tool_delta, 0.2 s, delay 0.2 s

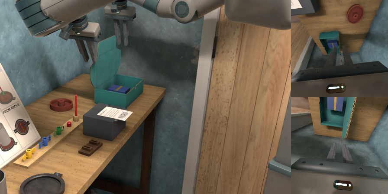R -80 366 1552, 10 96 25, -95 1 33, 24. L -184 373 1275, 16 85 51, -96 2 28, 24. Base. Camera 575, 2 37 93, 100 -6 0

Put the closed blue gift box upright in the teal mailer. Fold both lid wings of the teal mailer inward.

R503511503499500500500 L501501502501499506500 B500500500
